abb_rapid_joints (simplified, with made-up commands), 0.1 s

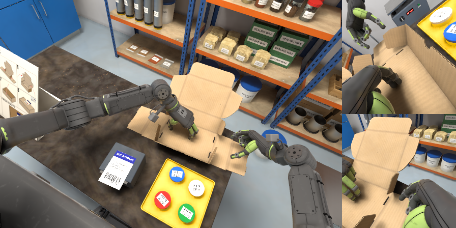R joints 42 57 -45 76 106 -59 -2, 514 -292 72, -26 59 -77, 96 25 -13, 48, tips 15 3 125, 15 89 124, 6 44 74, -10 40 66, -22 39 60. L joints 51 3 -53 65 66 -69 -45, 505 -83 17, 1 -1 -100, -7 100 -1, 73, tips 15 -3 124, 24 -91 125, 6 -91 125, -10 -40 66, -21 -39 60. Torso joints 423. Base. Camera 100 -181 702, 55 21 -81, 45 -89 7
T_ROB_R: MoveAbsJ [42.0,56.8,-44.8,76.2,105.7,-58.8,-1.6], v10, fine, tool0;
T_ROB_R: g_MoveTo 47.9;
T_ROB_R: Set_thumb [15.5,3.3,125.0];
T_ROB_R: Set_index [15.4,88.9,124.2];
T_ROB_R: Set_middle [5.8,43.6,74.5];
T_ROB_R: Set_ring [-9.9,40.5,65.9];
T_ROB_R: Set_little [-21.6,38.7,60.1];
T_ROB_L: MoveAbsJ [50.8,3.5,-53.2,65.0,65.5,-68.9,-44.6], v10, fine, tool0;
T_ROB_L: g_MoveTo 72.9;
T_ROB_L: Set_thumb [15.1,-2.9,124.0];
T_ROB_L: Set_index [23.9,-90.6,124.9];
T_ROB_L: Set_middle [6.3,-91.0,125.1];
T_ROB_L: Set_ring [-9.8,-40.2,65.9];
T_ROB_L: Set_little [-20.9,-39.3,59.7];
Set_torso [422.8];
Set_base [0.0,0.0,0.0];

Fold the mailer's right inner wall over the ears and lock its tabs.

T_ROB_R: MoveAbsJ [41.2,56.1,-41.6,74.4,107.7,-60.5,-18.8], v150, fine, tool0;
T_ROB_R: g_MoveTo 40.0;
T_ROB_R: Set_thumb [15.5,8.3,118.0];
T_ROB_R: Set_index [16.4,77.9,107.2];
T_ROB_R: Set_middle [5.8,43.5,74.4];
T_ROB_R: Set_ring [-10.1,40.3,66.3];
T_ROB_R: Set_little [-21.4,38.7,60.1];
T_ROB_L: MoveAbsJ [50.5,3.2,-53.5,63.9,65.4,-68.8,-44.9], v60, fine, tool0;
T_ROB_L: g_MoveTo 75.4;
T_ROB_L: Set_thumb [15.0,-3.2,124.0];
T_ROB_L: Set_index [23.9,-90.5,124.9];
T_ROB_L: Set_middle [5.9,-95.8,126.3];
T_ROB_L: Set_ring [-9.7,-39.4,65.2];
T_ROB_L: Set_little [-21.4,-39.6,58.9];
Set_base [0.1,0.0,0.0];
